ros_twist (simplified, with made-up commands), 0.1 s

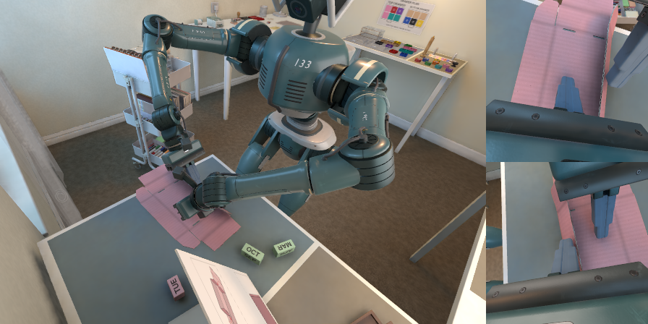R 451 7 824, -4 59 -81, 100 6 -1, 0. L 513 33 797, 4 -60 -80, -100 -5 -1, 0. Base. Camera 736 425 1375, -56 -49 -67, -72 69 9

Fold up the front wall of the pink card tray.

right_twist: {linear: {x: 0.037, y: -0.030, z: 0.079}, angular: {x: 0.01, y: -0.09, z: 0.01}}
right_gripper: {position: 0.000}
left_twist: {linear: {x: 0.000, y: 0.000, z: 0.000}, angular: {x: 0.00, y: 0.00, z: 0.00}}
left_gripper: {position: 0.000}
cmd_vel: {linear: {x: 0.000, y: 0.000}, angular: {z: 0.00}}
